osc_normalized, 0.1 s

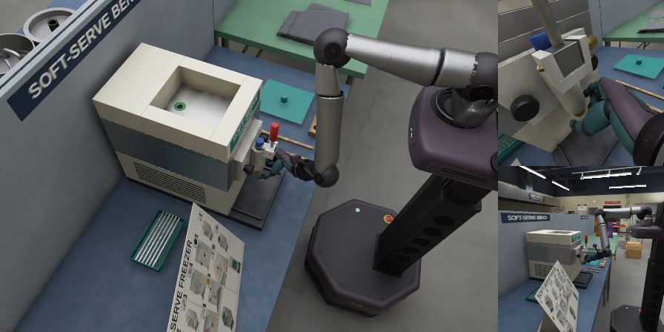R 539 150 176, 72 33 -62, 44 -90 4, 31, tips 15 15 124, 15 78 125, 6 44 69, -10 41 61, -21 40 55. Base. Camera 405 802 1188, 14 -53 -83, -95 -31 4

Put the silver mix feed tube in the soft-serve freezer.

[-0.075, -0.028, -0.004, 0.000, 0.000, 0.000, 0.37, 0.000, 0.000, 0.000, 0.000, 0.000, 0.000, 0.000, 0.000, 0.000, 0.000, 0.000, 0.000, 0.000, 0.000, 0.000, 0.000, 0.000, 0.000]
